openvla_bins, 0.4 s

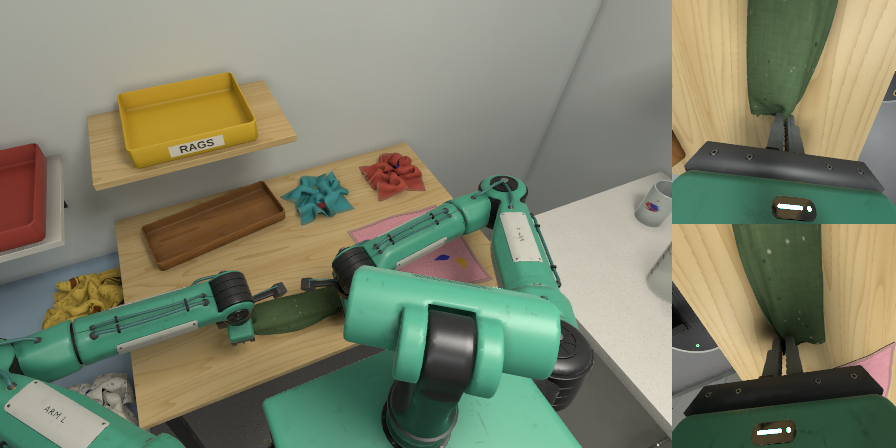R 22 190 1034, -7 49 87, -25 -85 46, 7. L -207 234 992, -7 49 87, 25 85 -46, 4. Base. Camera 921, 1 -67 -74

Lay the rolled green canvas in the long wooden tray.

128 124 123 128 128 128 12 128 124 123 128 128 128 0 128 128 128
